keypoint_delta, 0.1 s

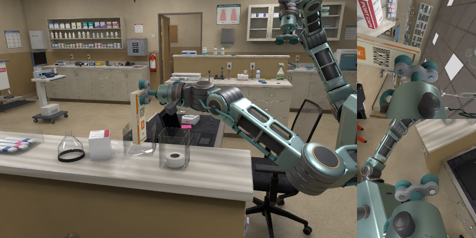R 385 26 1012, -24 75 -62, -92 4 40, 40. L -113 162 806, -96 0 29, 0 -100 -1, 0. Camera 355, 0 29 96, 100 1 0

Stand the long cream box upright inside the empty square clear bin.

R501500500 L501526501500492500499492500
